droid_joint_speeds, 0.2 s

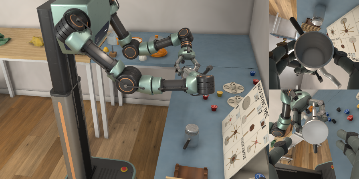R joints 43 3 53 73 -109 44, 570 -51 293, -26 90 -34, 76 -2 -65, 87, tips 0 -53 145, 12 51 147, -12 51 147. L joints 21 1 91 61 -94 -146, 545 44 262, 12 -86 -49, 96 22 -17, 60, tips 0 38 145, 12 -39 146, -12 -39 147. Torso joints 829. Base. Camera 603 -1368 999, -20 84 -51, 98 21 -4

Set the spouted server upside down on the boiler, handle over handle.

[0.00, -0.01, 0.00, -0.01, 0.00, 0.00, 0.35, 0.000, 0.026, 0.000, 0.000, -0.017, 0.000, 0.000, -0.017, 0.000, 0.01, 0.00, -0.01, 0.00, -0.01, -0.01, 0.65, 0.000, 0.000, 0.000, 0.000, 0.000, 0.000, 0.000, 0.000, 0.000, 0.000, 0.000, 0.000, 0.00]
